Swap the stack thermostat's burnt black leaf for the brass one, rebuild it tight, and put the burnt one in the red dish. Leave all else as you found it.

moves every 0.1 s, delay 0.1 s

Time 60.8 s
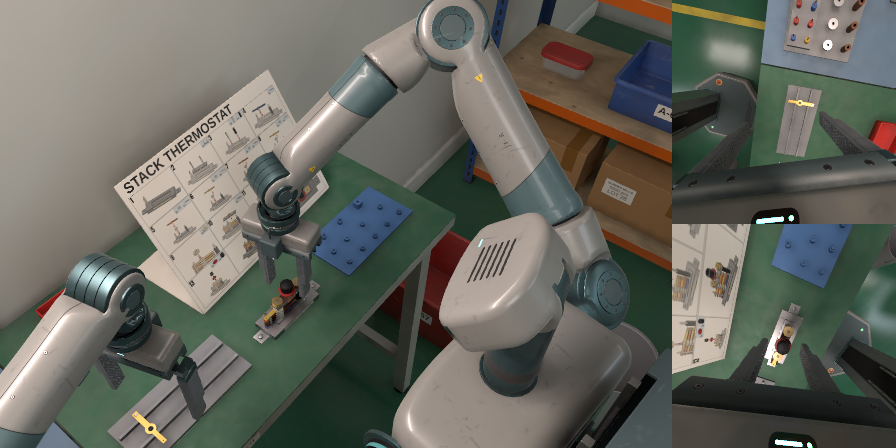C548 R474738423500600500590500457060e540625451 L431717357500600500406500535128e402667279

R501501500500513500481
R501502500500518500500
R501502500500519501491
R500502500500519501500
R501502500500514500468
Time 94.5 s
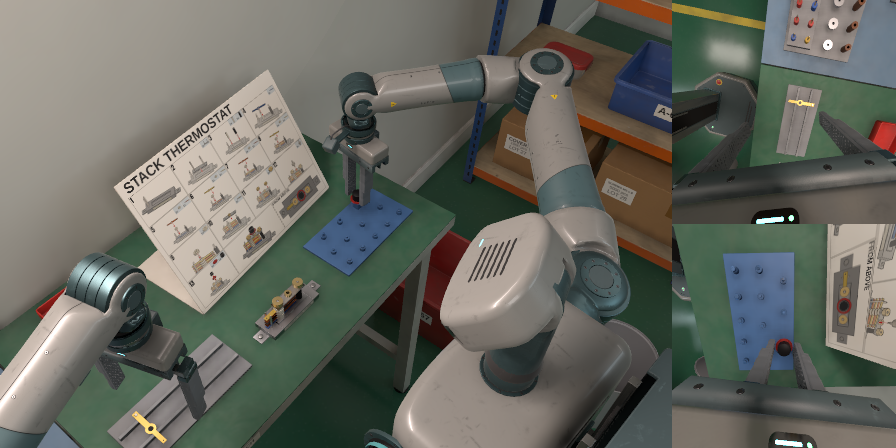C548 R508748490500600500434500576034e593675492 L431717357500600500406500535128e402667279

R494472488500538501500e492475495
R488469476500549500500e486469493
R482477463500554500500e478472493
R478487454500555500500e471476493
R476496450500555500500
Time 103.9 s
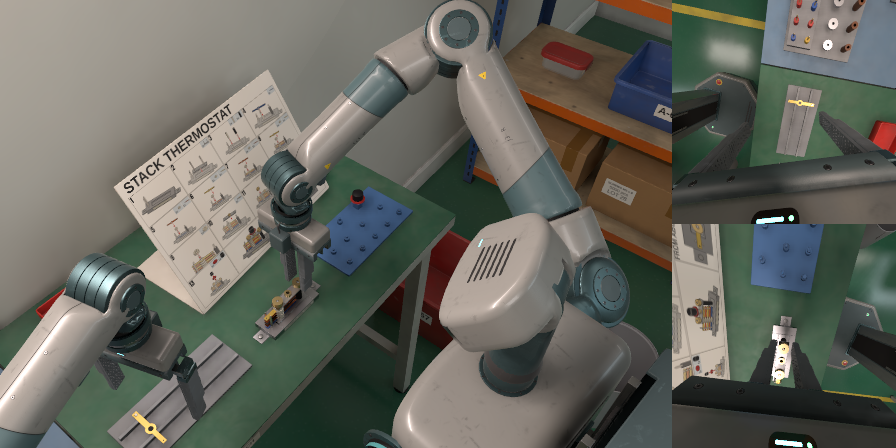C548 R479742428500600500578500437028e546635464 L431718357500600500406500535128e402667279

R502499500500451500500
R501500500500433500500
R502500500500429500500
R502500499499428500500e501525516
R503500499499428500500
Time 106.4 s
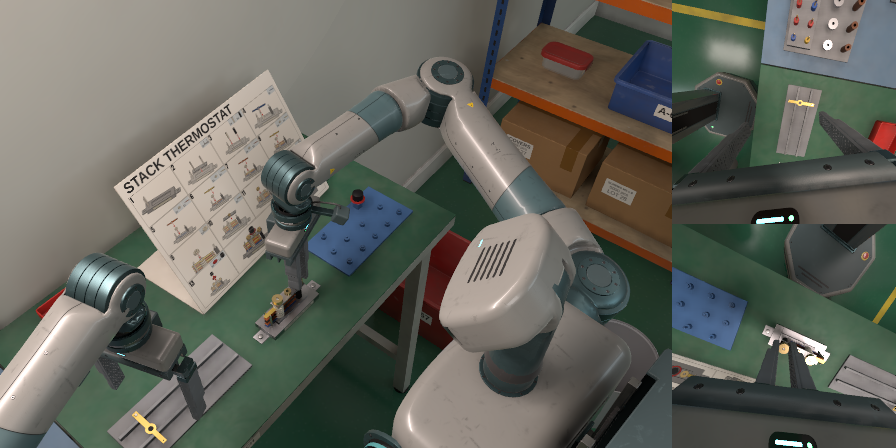C548 R479742428500600500482500402018e545674482 L431717357500600500406500535128e402667279

R502500500500443500500
R502500500500466500500
R502500500500498500510
R502500500500531500500
R501500500500554500500e501492499
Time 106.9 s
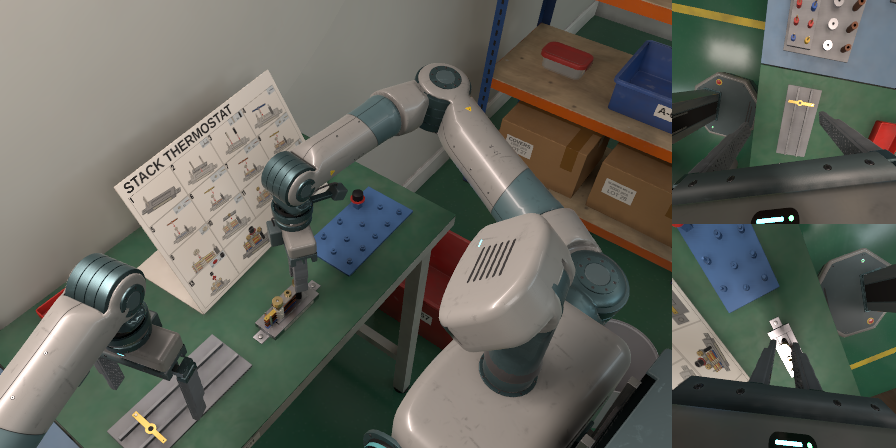C548 R479742429500600500518500402028e545676482 L431718357500600500406500535128e402667279

R501499499500566500500
R501499499500569500500
R501498500500569500500e501489498
R501499501500569500500
R501499500500569500500e501486497
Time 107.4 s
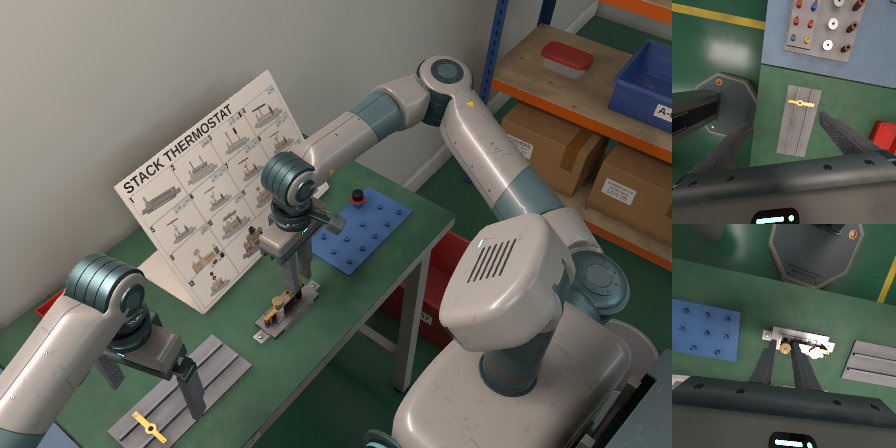C548 R479742428500600500433500426028e545672481 L431717357500600500406500535128e402667279

R501499499500569500500
R502499500500569500500
R501499500500569500500e502487497
R502499500500570500500
R501499500500571500500
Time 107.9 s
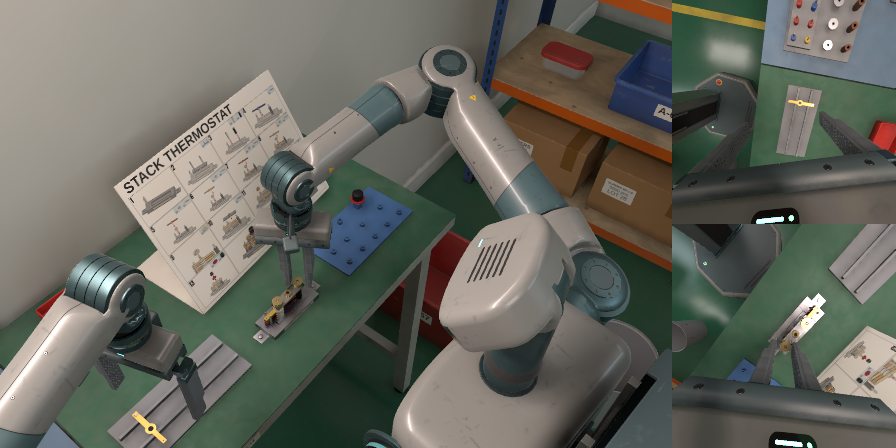C548 R479742428500600500405501532028e546665479 L431718357500600500406500535128e402667279

R501499500501571500500e501484495
R501500500501572500500
R501499500501572500500
R502499499500572501500e501483494
R501499500500572501500
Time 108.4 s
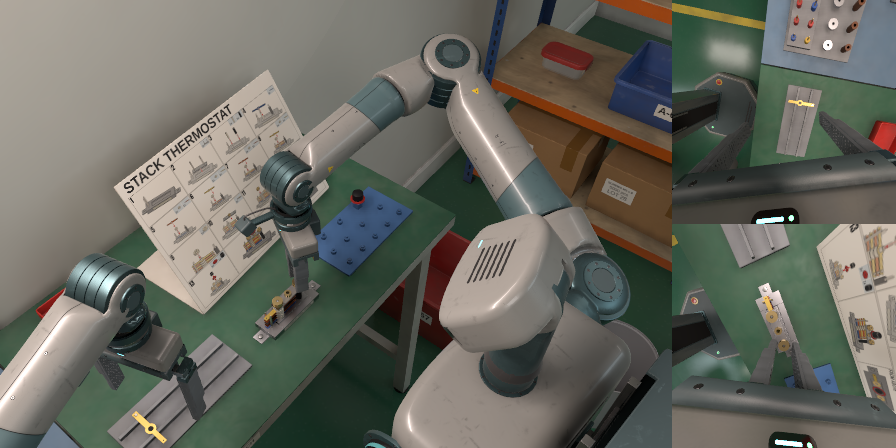C548 R479742428501600500474500597028e546659477 L431718357500600500406500535128e402667279

R502499500500572500500
R501499500500573500500e499481490
R501499500501573500500
R501499500501572500500
R502499500500572500500
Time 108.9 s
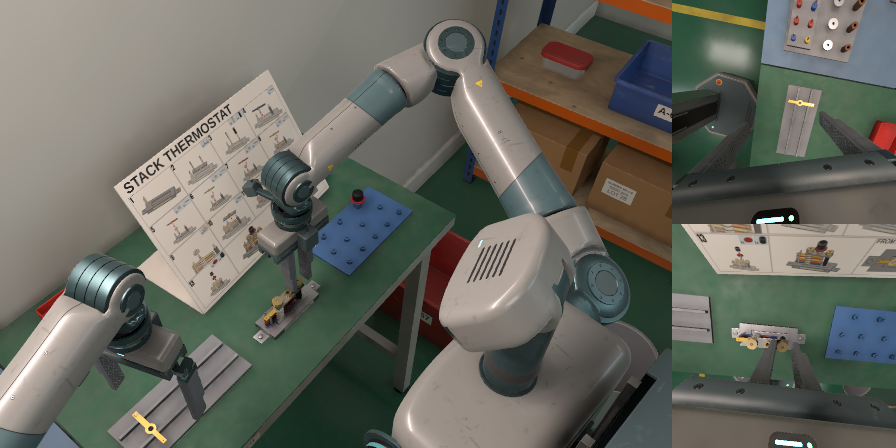C548 R479742428500600500581500558028e547648473 L431718357500600500406500535128e402667279

R501499500500572500500e498478487
R501499500500572500500
R501499500501572500500
R501499500501568500500
R502499500500548500500
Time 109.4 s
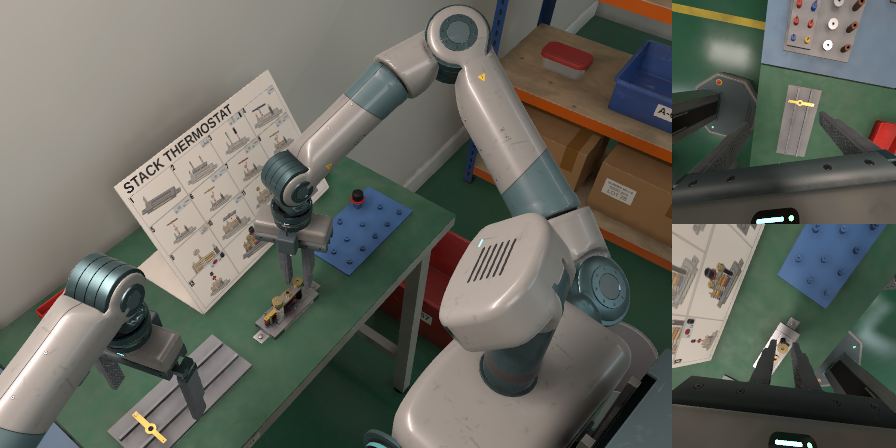C548 R479742428500600500589500455028e546638466 L431718357500600500406500535128e402667279

R502499500500525500500
R502499500
hold
hold
hold
hold
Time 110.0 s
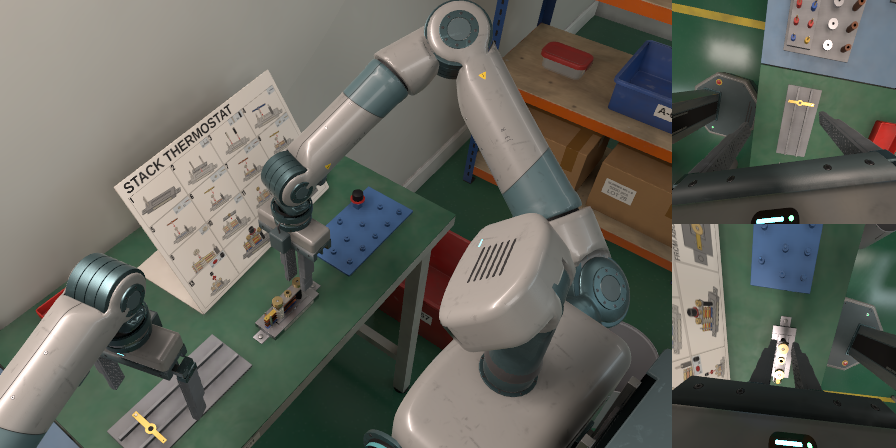C548 R479742428500600500577500437028e546636464 L431718357500600500406500535128e402667279

R501499500500475500482
R501499500500451500500e501518513
R501500500499433500500
R502500500499429500500
R502500500499428500500e501525516
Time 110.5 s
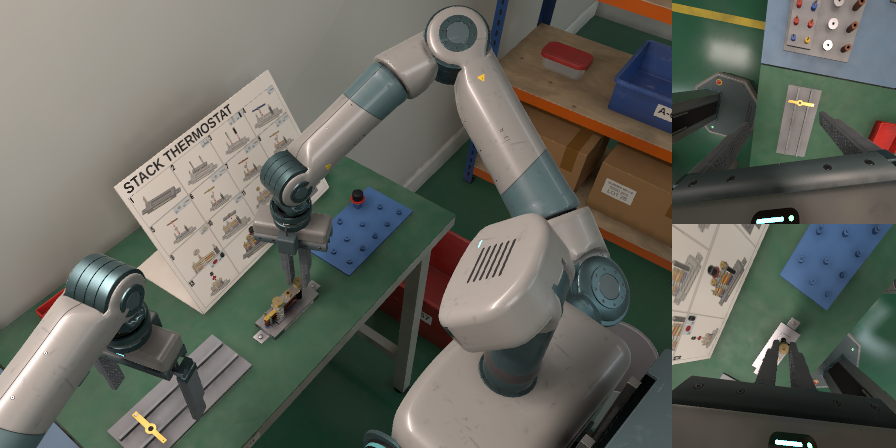C548 R479742428500600500600500499018e546643469 L431718357500600500406500535128e402667279

R503500500500428500500
R503500500500428500500
R504500500500428500500
R504500500499427500500e500523511
R504500500499427499500e500521510
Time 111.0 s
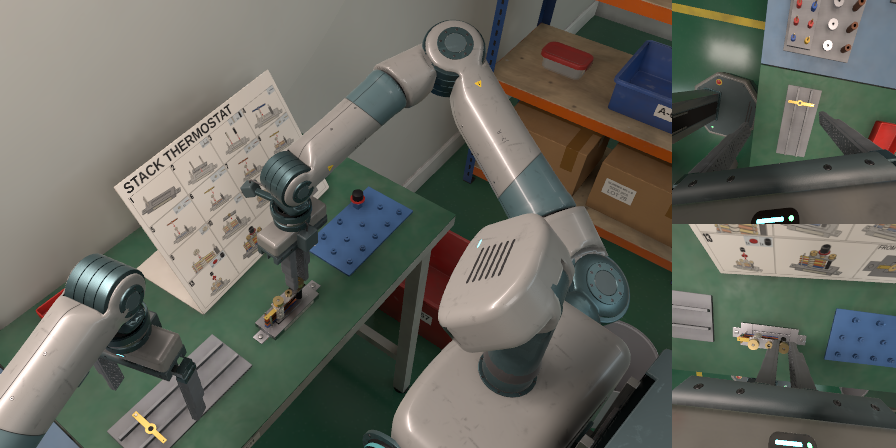C548 R478742428499600501556500583018e546651474 L431718357500600500406500535128e402667279

R504500500500428499500e498520508
R504501500500428499500e498521508
R503501501500428499500e498520507
R503501501500427499500
R503501501500428499500
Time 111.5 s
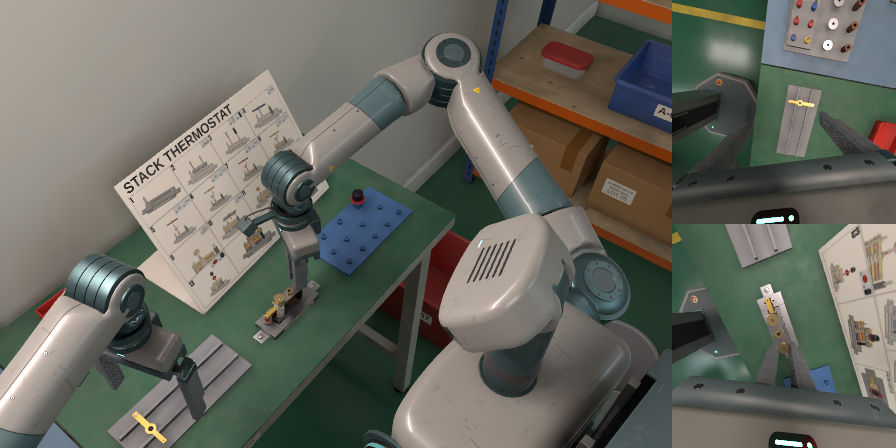C548 R479742428500600500442500581018e546660478 L431718357500600500406500535128e402667279

R503501501500428500500e498520506
R503501500500429500500
R503501500500430499500e497517504
R503501500500431499500
R502501501500431499500e498514503
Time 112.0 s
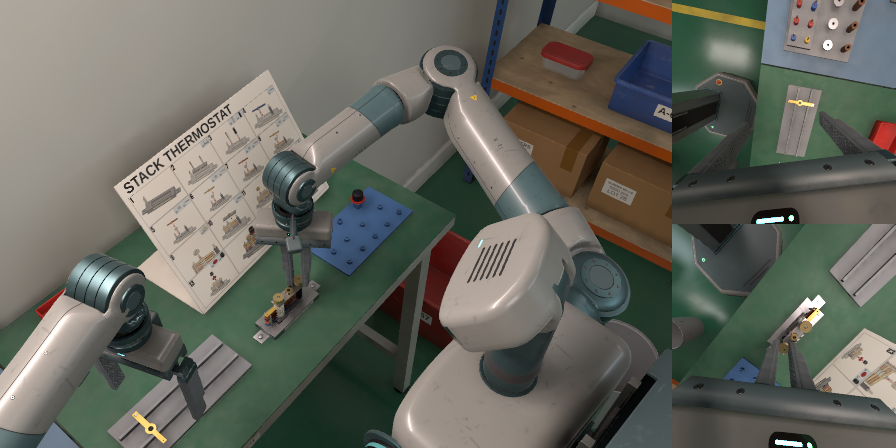C548 R479742428499600500401499487018e546668480 L431718357500600500406500535128e402667279

R502501501500431499500
R502501501500431499500
R503501500500431499500e497513502
R502501500500431499500
R502500500500431500500
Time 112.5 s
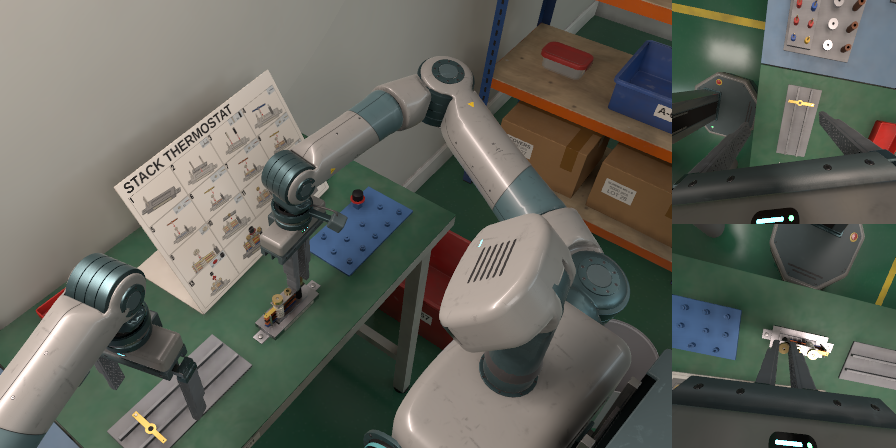C548 R479742428500600500462500408018e545673482 L431717357500600500406500535128e402667279

R502500500500431500500
R502500500500444500500e498510501
R502500500500466500500
R502500500500498500510
R502500500500531500500
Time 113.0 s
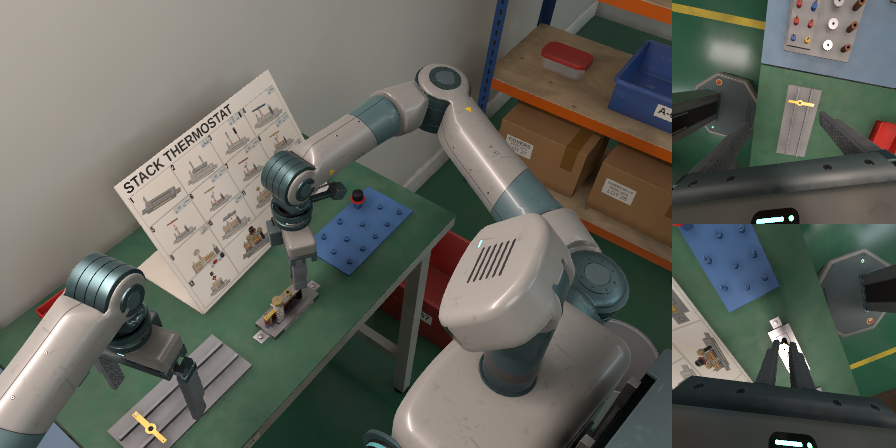C548 R479742428500600500529500404018e545677482 L431718357500600500406500535128e402667279

R502500500500555500500e501491499
R501499500500566500500
R501499500500568500500
R501499500500568500500e501489498
R501499500500569500500
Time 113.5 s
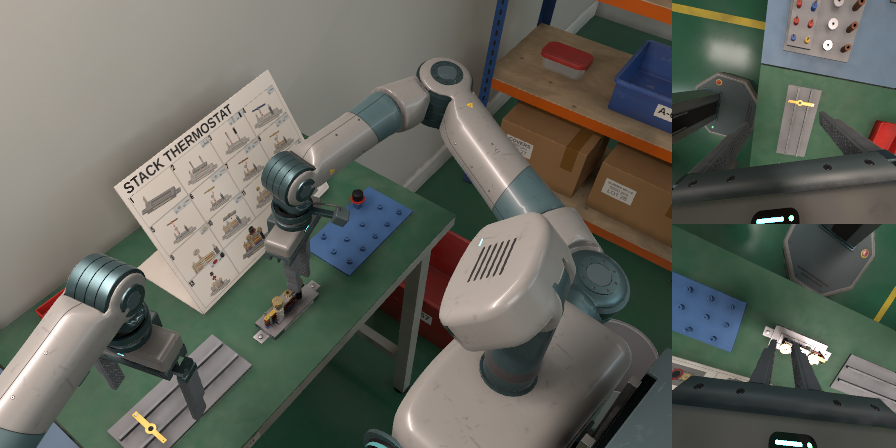C548 R479742428500600500441500419028e545672481 L431718357500600500406500535128e402667279

R501499500500569500500
R501499499500569500500e501487497
R501499500500569500500
R501499500500569500500
R501499500500570500500e501486496
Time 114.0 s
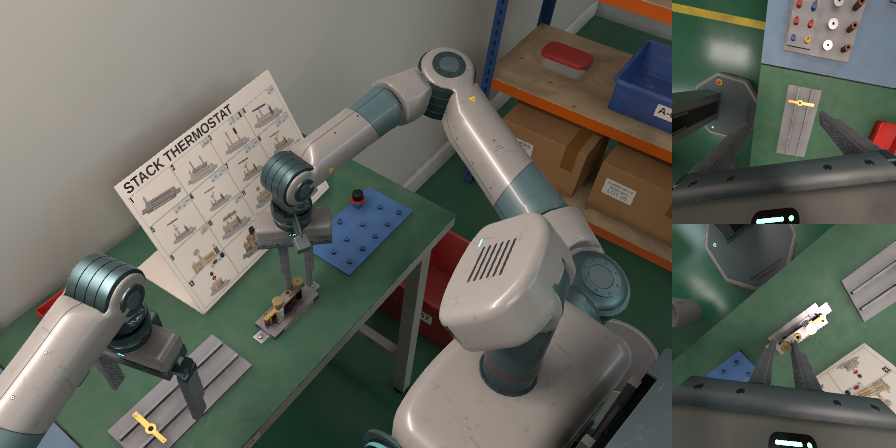C548 R479742428500600500401500511028e546666480 L431718357500600500406500535128e402667279

R502499500500571500500
R502499500501572500500
R502499500501572500500e501484495
R501499500501572500500
R501499500500572501500
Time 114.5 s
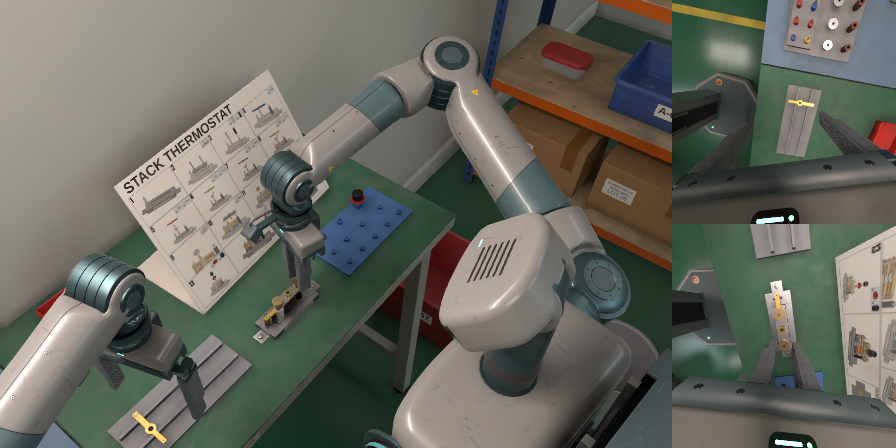C548 R479742428501600500463500593028e546659478 L431717357500600500406500535128e402667279

R501499500500572501500e501482493
R501499500500572500500
R501499499500573500500
R501499499500573500500
R502499500501572500500e499479488
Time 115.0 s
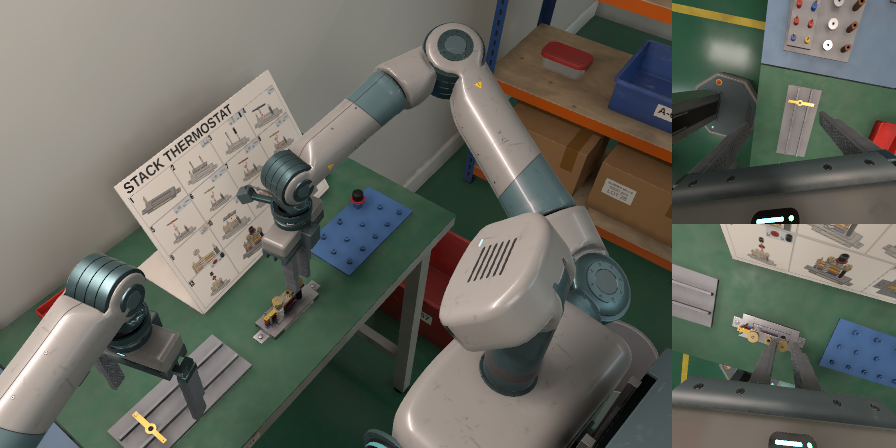C548 R479742428500600500558500581028e547653475 L431718357500600500406500535128e402667279

R502499500501572500500
R501499500501572500500
R501499500500572500500
R501499500500572500500e497476484
R502499500500569500500
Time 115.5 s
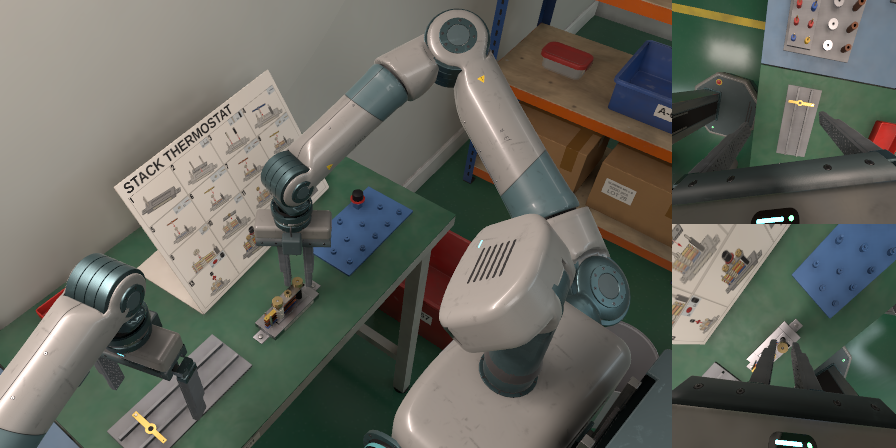C548 R479742428500600500597500475028e546641468 L431717357500600500406500535128e402667279

R501499500500548500500
R501499500500525500500
hold
hold
hold
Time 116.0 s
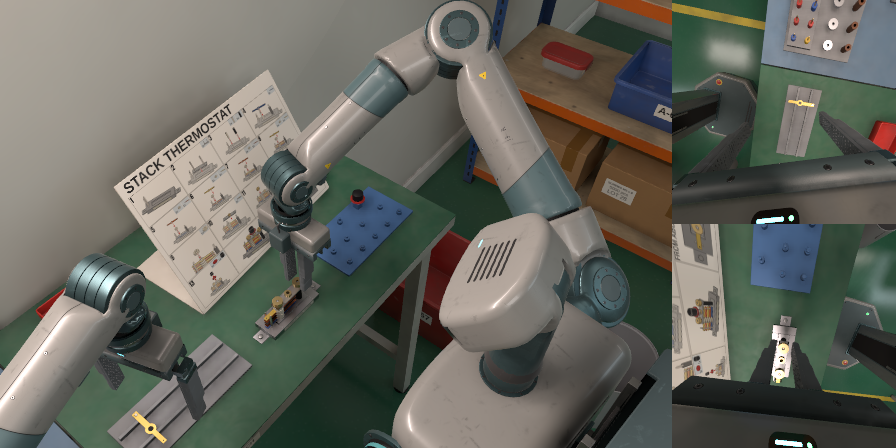C548 R479742428500600500577500436028e546636465 L431718357500600500406500535128e402667279

R502499500500475500482
R502499500500450500500
R502500500500433500500
R502500500500429500500
R502500500500428500500e501525515
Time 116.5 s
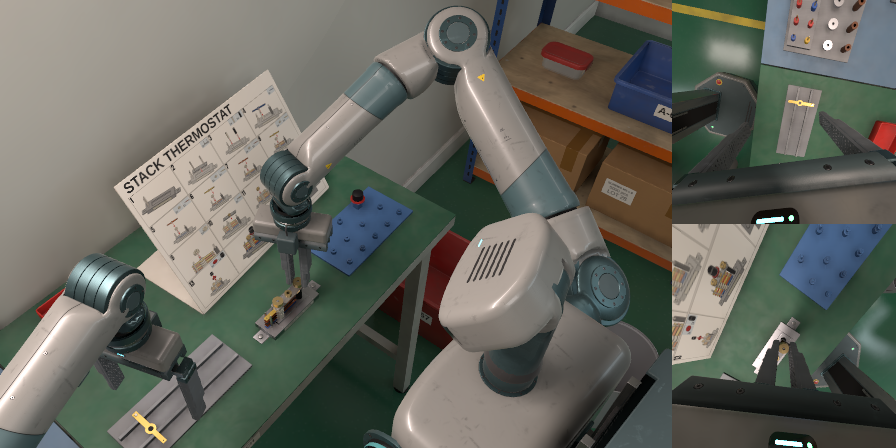C548 R479742428500600500599500488018e546641468 L431718357500600500406500535128e402667279

R503500500499427500500
R503500500499427500500
R503500500499427500500e500523512
R503500500500428500500
R504500500500428500500
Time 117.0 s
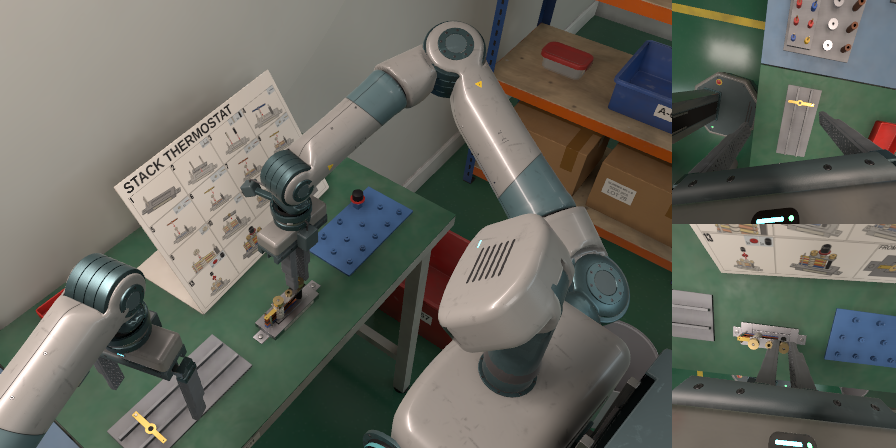C548 R478742428499600500555500583018e547651474 L431717357500600500406500535128e402667279

R504500500500428499500
R504501501500427499500e498520507
R503501501500427499500e497518506
R503501501500427500500
R503501501500428499500
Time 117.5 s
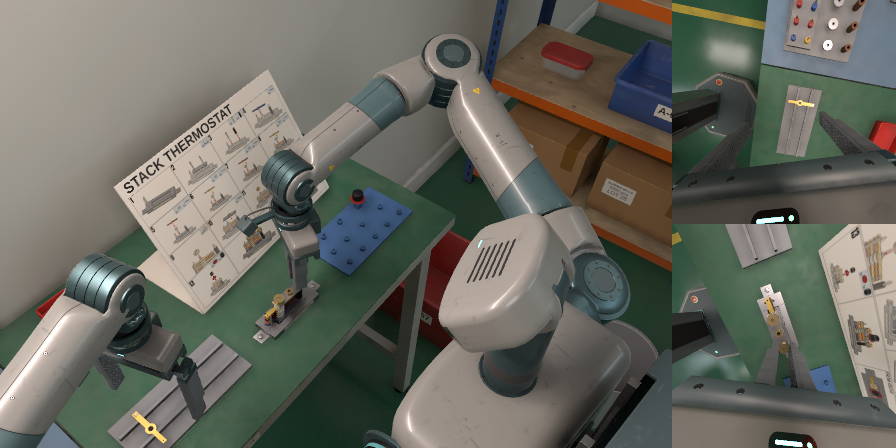C548 R479742428499600500442500581018e547661478 L431717357500600500406500535128e402667279

R503501501500428499500e498518505
R503501501500429499500
R503501500500430499500
R503501500500430499500e498516504
R502501500500430499500
